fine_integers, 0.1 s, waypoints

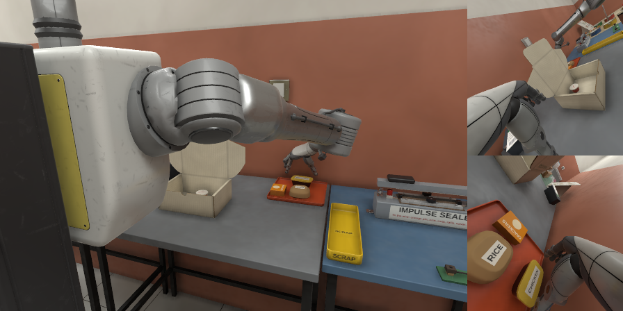R 844 -286 865, 43 -3 -90, 13 99 3, 100, tips 9 -7 134, 25 109 136, 6 109 135, -11 110 132. L 521 295 949, 22 -21 -95, -68 66 -30, 104, tips 9 10 133, 25 -112 135, 6 -113 135, -12 -114 131. Base. Camera -300 -426 1265, 90 34 -28, 35 -94 -2
84419,-28579,86460,1862,26845,-31,9977,915,-709,13392,2469,10898,13596,617,10878,13499,-1123,10990,13172,52150,29534,94897,-11626,27563,-4290,10370,882,974,13279,2476,-11241,13486,640,-11335,13495,-1154,-11357,13086,0,0,0

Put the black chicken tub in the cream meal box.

84245,-28875,84598,1863,26850,-37,9976,875,-714,13414,2466,10895,13597,615,10881,13494,-1119,11008,13168,52118,29494,94925,-11498,27612,-4334,10328,842,989,13268,2500,-11219,13480,653,-11411,13522,-1128,-11365,13080,3,-3,-1
